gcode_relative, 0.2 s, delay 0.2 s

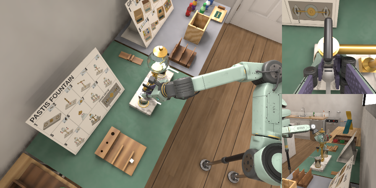R 746 -165 144, 58 -9 -81, -16 -99 0, 15. Base. Camera 668 232 961, 11 -42 -90, -94 -34 4

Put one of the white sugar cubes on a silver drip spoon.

G91 G1 X0.2 Y0.0 Z0.5 A0.0 B0.0 C0.0 S36.0
